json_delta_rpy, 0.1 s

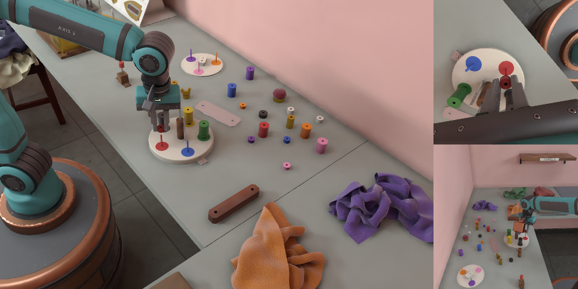R 401 -334 94, 0 0 -100, -87 50 0, 19. Base. Camera 28 -1089 817, 44 58 -69, 82 -58 3

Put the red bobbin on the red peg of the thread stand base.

{"arm": {"grip": 0.00}}
